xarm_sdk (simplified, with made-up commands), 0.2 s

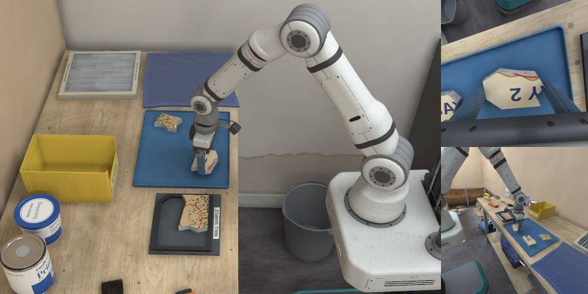R 509 -220 33, 1 0 -100, 28 96 0, 91. Base. Camera 539 1018 1237, -4 -73 -68, -100 5 1
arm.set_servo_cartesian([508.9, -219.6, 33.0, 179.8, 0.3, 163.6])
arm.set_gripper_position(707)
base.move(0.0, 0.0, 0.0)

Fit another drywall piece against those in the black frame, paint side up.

arm.set_servo_cartesian([513.6, -209.6, 60.4, 179.8, 0.2, 164.4])
arm.set_gripper_position(632)
base.move(0.1, 0.0, 0.0)
